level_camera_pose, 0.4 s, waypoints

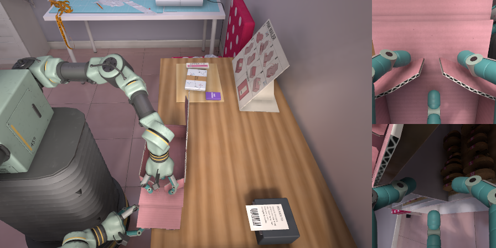R -151 859 328, 75 31 58, -25 95 -19, 50, tips 0 -33 146, 29 16 146, -29 16 146. L -79 766 386, -2 98 -17, -89 -9 -45, 64, tips 0 40 146, 34 -20 146, -35 -20 146. Base. Camera 1586, 1 75 66, 100 -1 0
R462715332575531558475595481050t500500500i500500500m500500500 L480692347498598483411491455064t500500500i500500500m500500500 B500500500

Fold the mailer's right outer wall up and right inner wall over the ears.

Rt500499501i501500500 L480694348498594466411482457064
